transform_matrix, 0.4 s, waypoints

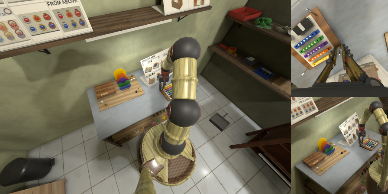R 504 -300 51, 0 -1 -100, 49 87 0, 15. Base. Camera 38 154 868, 46 -26 -85, -49 -87 0
matrix: -0.871 0.492 0.005 0.504 0.492 0.871 -0.005 -0.300 -0.007 -0.002 -1.000 0.051; gripper: 0.015
base: 0.000 0.000 0.000

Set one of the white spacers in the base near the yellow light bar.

matrix: -0.871 0.492 0.006 0.504 0.492 0.871 -0.004 -0.300 -0.007 -0.001 -1.000 0.051; gripper: 0.027
